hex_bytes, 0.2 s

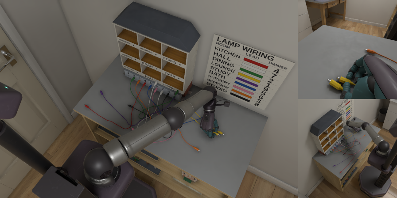R 296 1330 585, 43 87 -26, -53 0 -85, 0, tips 18 36 106, 19 56 108, 6 44 69, -10 40 61, -21 39 55. Base. Camera 1327, -4 85 52, 100 5 0

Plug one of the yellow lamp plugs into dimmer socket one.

80F8007EB800800800FFF7FE80F7F98008008008018017DC8018017E9800800800800800800
